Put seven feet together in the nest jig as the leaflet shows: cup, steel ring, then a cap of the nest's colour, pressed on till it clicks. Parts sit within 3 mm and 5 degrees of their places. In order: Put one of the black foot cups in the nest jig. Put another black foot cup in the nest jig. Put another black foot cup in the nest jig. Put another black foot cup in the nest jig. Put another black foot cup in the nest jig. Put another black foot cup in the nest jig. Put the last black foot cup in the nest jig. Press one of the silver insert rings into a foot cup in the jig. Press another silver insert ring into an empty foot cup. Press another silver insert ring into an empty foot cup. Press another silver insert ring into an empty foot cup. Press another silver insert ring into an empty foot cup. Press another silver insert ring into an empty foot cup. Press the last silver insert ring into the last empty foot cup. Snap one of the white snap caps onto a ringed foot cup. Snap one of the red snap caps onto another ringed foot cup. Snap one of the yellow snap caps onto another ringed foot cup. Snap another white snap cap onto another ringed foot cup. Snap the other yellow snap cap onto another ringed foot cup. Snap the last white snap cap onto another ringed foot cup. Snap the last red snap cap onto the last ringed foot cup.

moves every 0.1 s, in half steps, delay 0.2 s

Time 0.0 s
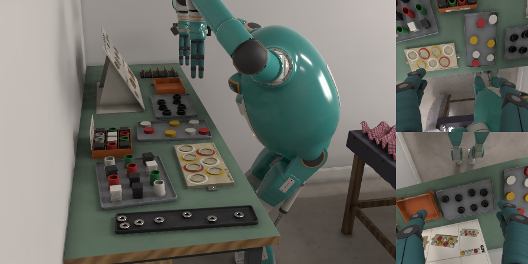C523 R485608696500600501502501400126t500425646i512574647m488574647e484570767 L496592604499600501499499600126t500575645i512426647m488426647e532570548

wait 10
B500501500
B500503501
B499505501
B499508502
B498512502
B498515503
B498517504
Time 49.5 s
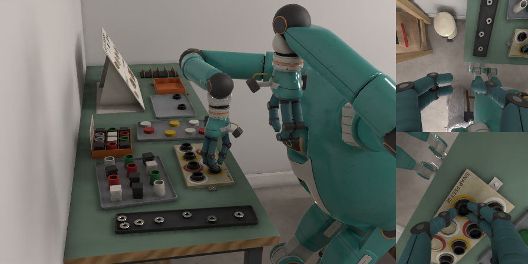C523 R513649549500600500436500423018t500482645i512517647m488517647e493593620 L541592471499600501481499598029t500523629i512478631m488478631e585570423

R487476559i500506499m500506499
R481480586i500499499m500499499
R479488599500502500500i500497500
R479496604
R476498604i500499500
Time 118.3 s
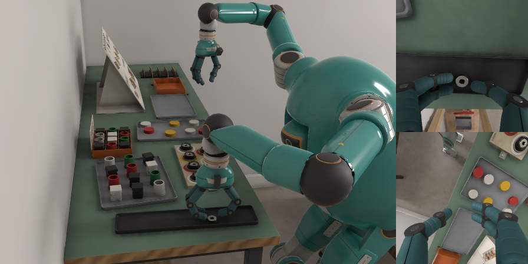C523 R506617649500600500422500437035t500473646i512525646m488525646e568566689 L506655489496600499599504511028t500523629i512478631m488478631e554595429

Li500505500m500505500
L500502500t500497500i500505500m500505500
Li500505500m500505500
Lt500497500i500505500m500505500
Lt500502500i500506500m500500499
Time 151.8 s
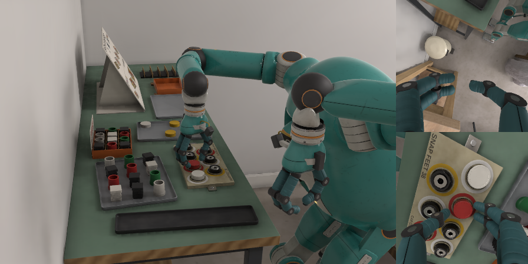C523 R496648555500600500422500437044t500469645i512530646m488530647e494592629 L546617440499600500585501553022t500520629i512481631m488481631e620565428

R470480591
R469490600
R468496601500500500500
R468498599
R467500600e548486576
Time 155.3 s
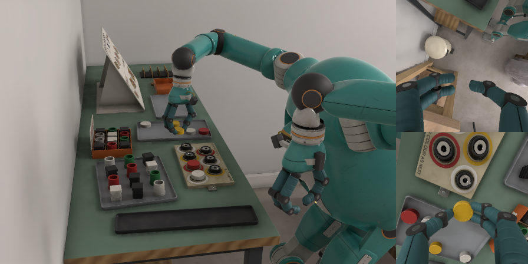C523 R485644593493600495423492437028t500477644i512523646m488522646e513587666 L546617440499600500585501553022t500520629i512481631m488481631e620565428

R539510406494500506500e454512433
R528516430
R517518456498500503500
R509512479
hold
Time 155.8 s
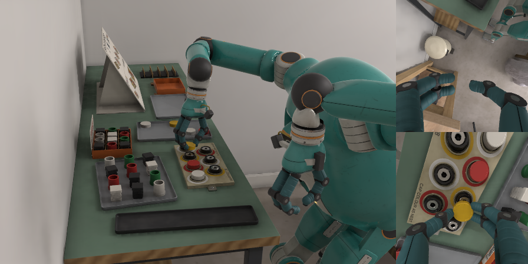C523 R494647572488599492423486438028t500477644i512523646m488522646e502591651 L546617440499600500585501553022t500520629i512481631m488481631e620566428

R500502500498500499500
hold
hold
R500508500
R500516500499500497500
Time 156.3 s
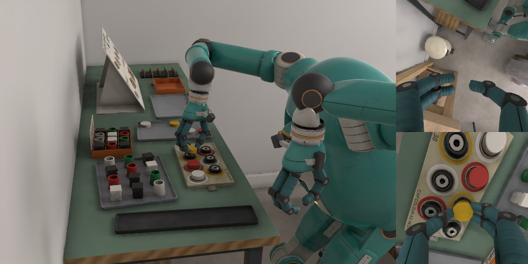C523 R494648571488599491423485438028t500477644i512523646m488522646e502592651 L546617440499600500585501553022t500520629i512481631m488481631e620566428

R498514496
R493504493501500498500
R493500493506498494500
R493502496511500488500
R495504497512500486500
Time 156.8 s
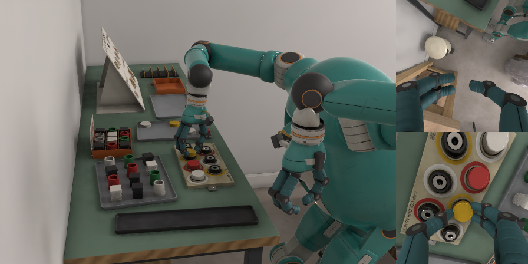C523 R493650570491599492423489438028t500477645i512523646m488522646e501593649 L546617440499600500585501553022t500520629i512481631m488481631e620566428

R497506498512500486500
R500508500
R502510501502500497500
R503514502
R502516501
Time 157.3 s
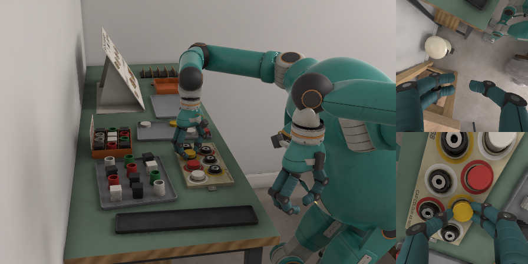C523 R493652570501600500422501437028t500477645i512523646m488522646e499594644 L546617440499600500585501553022t500520629i512481631m488481631e620566428

R502514501
hold
R502506501
R502500501
R502500501
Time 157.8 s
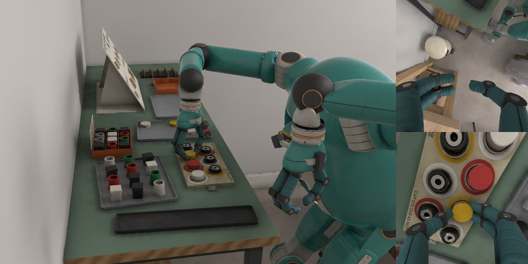C523 R493652570500600499422500437028t500477645i512522645m488522645e499594645 L546617440499600500585501553022t500520629i512481631m488481631e620566428

hold
hold
Rt500510497i500492498m500493498
R500502500t500499500i500499500m500499500
Rt500499500i500501500m500501500
R500500500t500498500i500503500m500503500
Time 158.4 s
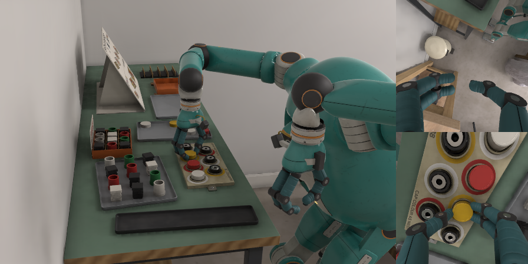C523 R493652570501600500422501437029t500476645i512523646m488522646e499594644 L546617440499600500585501553022t500520629i512481631m488481631e620566428

R500498500t500498500i500503500m500503500
R499494502
R497484505m500501500
R493474514500502500500m500501500
R477468538500506500500t500499500i500501500m500501500
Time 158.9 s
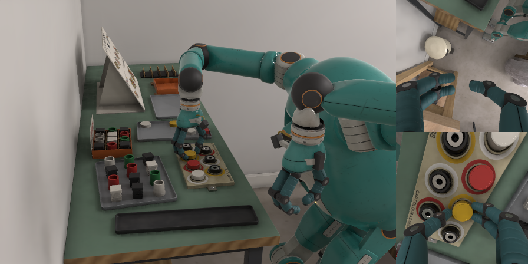C523 R493651570501600500422501437035t500473645i512526646m488525646e499594645 L546617440499600500585501553022t500520629i512481631m488481631e620566428

R460470563500512500500m500502500
R451480580500514500500t500498501i500501501m500502501e536478565
R447490590500514500500i500501501
R446496591500516500500t500499500
R444500590500516500500
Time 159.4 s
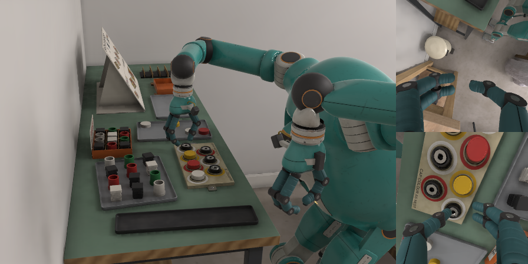C523 R484644585501600500417500444039t500471646i512527646m488527646e506589658 L546617440499600500585501553022t500520629i512481631m488481631e620565428

R444500590502516501500
R444500590502516501500
R444500590502516501500
R445500589502516501500
R445502589502516501500e522492522
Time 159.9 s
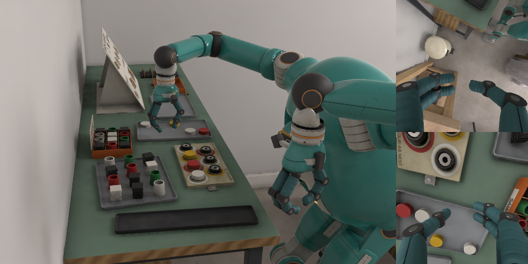C523 R469644609501600500410501457040t500471645i512528647m488528647e515588669 L546617440499600500585501553022t500520629i512481631m488481631e620565428

R445504589499514502500e514492512
R448510585499514502500
R453518577502514501500
R470534552
R482530527502504501500
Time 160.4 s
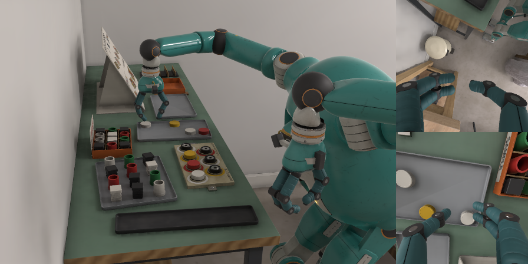C523 R455646632501600499405500470040t500471645i512528647m488528647e518588672 L546617440499600500585501553022t500520629i512481631m488481631e620565428

R493520510
hold
hold
R499500497i500499500m500499500
R501502496t500504499i500497499m500497499
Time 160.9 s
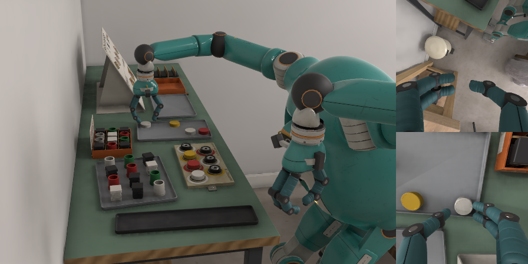C523 R452651638501600500404501473040t500471645i512528647m488528647e518589672 L546617440499600500585501553022t500520629i512481631m488481631e620565428

R500502493t500501500i500499500m500499500
R499504494t500503500i500497500m500497500
R499506497t500500501i500501500m500500501
R501506498i500501500
R506504502t500499500i500501500m500501500
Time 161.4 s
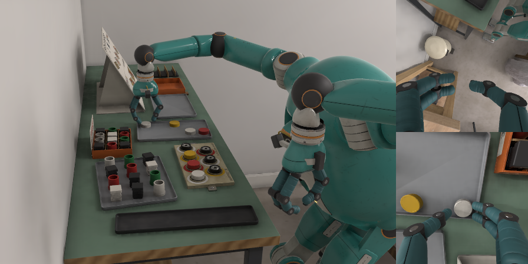C523 R452652637500600500404500473035t500473645i512526647m488526646e517590672 L546617440499600500585501553022t500520629i512481631m488481631e620565428

R512502503
R514500504
R512500503
R508500503
hold
